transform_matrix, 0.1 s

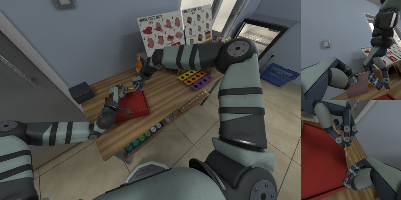R 556 -76 925, -12 -3 -99, 76 64 -11, 10, tips 13 28 105, 17 51 106, 3 50 105, -10 51 102. L 535 1 971, 62 -63 -47, -70 -17 -69, 0, tips 12 -33 104, 19 -40 105, 5 -44 105, -8 -36 47. Base. Camera 127 -21 1367, 59 -17 -79, -28 -96 0
right matrix: -0.640 0.759 -0.118 0.556 0.767 0.641 -0.034 -0.076 0.050 -0.112 -0.992 0.925; gripper: 0.010; thumb: 0.013 0.028 0.105; index: 0.017 0.051 0.106; middle: 0.003 0.050 0.105; ring: -0.010 0.051 0.102
left matrix: -0.354 -0.702 0.618 0.535 -0.761 -0.168 -0.626 0.001 0.543 -0.693 -0.475 0.971; gripper: 0.000; thumb: 0.012 -0.033 0.104; index: 0.019 -0.040 0.105; middle: 0.005 -0.044 0.105; ring: -0.008 -0.036 0.047
base: 0.000 0.000 0.000

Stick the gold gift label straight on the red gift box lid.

right matrix: -0.640 0.759 -0.118 0.556 0.767 0.641 -0.035 -0.077 0.050 -0.113 -0.992 0.925; index: 0.017 0.050 0.105
left matrix: -0.354 -0.701 0.619 0.516 -0.762 -0.168 -0.626 0.000 0.543 -0.693 -0.475 0.958; thumb: 0.014 -0.039 0.102; index: 0.019 -0.041 0.104; middle: 0.005 -0.043 0.104; ring: -0.008 -0.035 0.048
